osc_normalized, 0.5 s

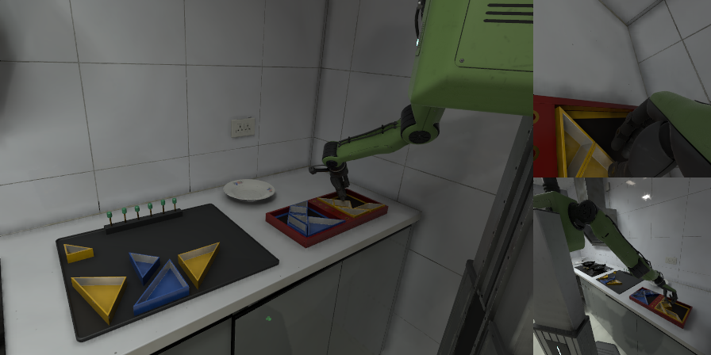R 248 -594 56, -38 -6 -92, 18 -98 -1, 14, tips 15 33 125, 24 62 126, 6 61 125, -10 40 66. Base. Camera 167 570 550, 29 -89 -36, -94 -33 6

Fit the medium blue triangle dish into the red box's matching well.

[0.150, 0.045, 0.108, -0.128, -0.229, -0.595, 0.71, 0.000, 0.000, 0.000, -0.001, -0.006, 0.001, 0.000, 0.000, 0.000, 0.000, 0.000, 0.000, 0.000, 0.000, 0.000]
